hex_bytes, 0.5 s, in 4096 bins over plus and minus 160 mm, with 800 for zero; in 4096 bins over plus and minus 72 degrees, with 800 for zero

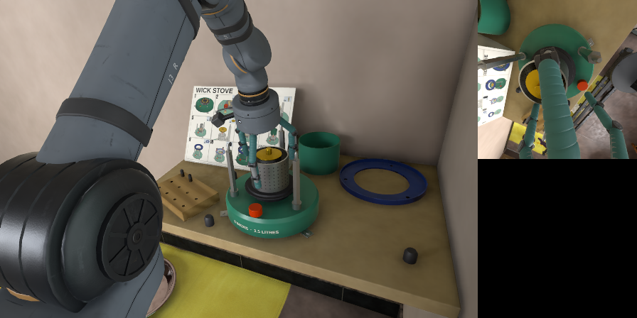R 30 363 640, 8 97 23, 65 13 -75, 128. Base. Camera 523, -5 46 88, 99 11 0

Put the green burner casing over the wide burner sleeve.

A3681B5FD84784B8DF59C800800800
